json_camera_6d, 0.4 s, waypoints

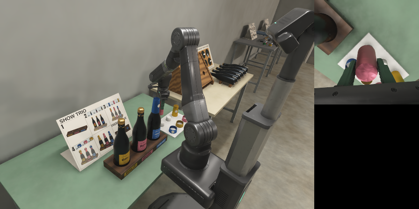R 28 9 1351, -9 85 52, -23 -52 82, 43. Base. Camera 1609, 9 -85 -52
{"arm": {"position": [0.028, 0.009, 1.351], "rotation": [-0.970, 0.047, -0.239, -0.228, -0.523, 0.821], "gripper": 0.043}, "base": [0.000, 0.000, 0.000]}

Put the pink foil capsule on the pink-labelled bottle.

{"arm": {"position": [-0.026, -0.069, 1.235], "rotation": [-0.996, -0.087, -0.015, 0.032, -0.513, 0.858], "gripper": 0.033}, "base": [0.000, 0.000, 0.000]}
